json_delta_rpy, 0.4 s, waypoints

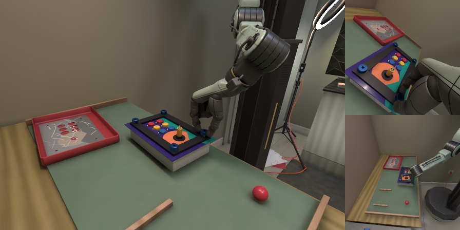R 411 402 896, -1 0 -100, 47 -88 0, 11, tips 20 36 149, 21 77 150, 9 54 76, -13 51 68. Base. Camera 648 860 1166, -26 -87 -41, -96 27 3

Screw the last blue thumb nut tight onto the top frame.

{"arm": {"position": {"x": -0.1, "y": -0.6, "z": -0.3}, "rotation": {"roll": 0.1, "pitch": -0.3, "yaw": 37.5}, "grip": 0.14, "thumb": {"thumb_x": -0.6, "thumb_y": -5.1, "thumb_z": -0.5}, "index": {"index_x": -0.6, "index_y": 3.8, "index_z": -0.1}, "middle": {"middle_x": 0.0, "middle_y": -3.9, "middle_z": 8.8}, "ring": {"ring_x": 0.1, "ring_y": -3.2, "ring_z": 10.3}}, "base": {"forward": -0.2, "left": 0.0, "turn_left": 0.0}}
